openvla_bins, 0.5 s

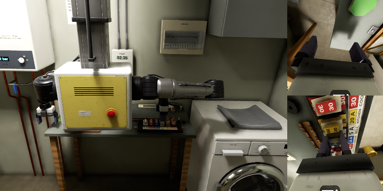R 129 154 1323, -3 93 37, 2 37 -93, 29. L -626 170 1273, -2 93 37, 100 0 6, 94. Base. Camera 698, 2 -93 -37

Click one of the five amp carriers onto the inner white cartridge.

127 140 132 128 128 128 53 128 128 128 128 128 128 255 128 128 128
